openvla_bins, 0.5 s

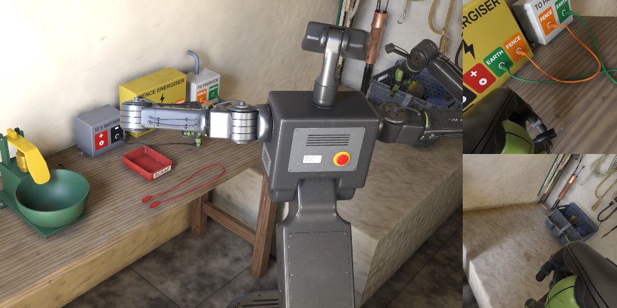R 554 -220 1985, -24 79 56, 17 -53 83, 15, tips 15 26 124, 15 69 125, 6 43 74, -10 40 66, -21 39 60. L -129 -45 2146, 13 78 61, 41 52 -75, 2, tips 15 -35 124, 16 -57 125, 7 -45 63, -10 -43 56, -22 -42 51. Base. Camera 1181, 8 -83 -55

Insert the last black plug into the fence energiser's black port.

128 128 128 128 128 128 38 128 128 128 128 128 128 128 128 128 128 128 128 128 128 128 109 107 119 129 49 71 0 129 128 128 128 128 128 128 128 128 128 128 128 128 128 128 128 128 128
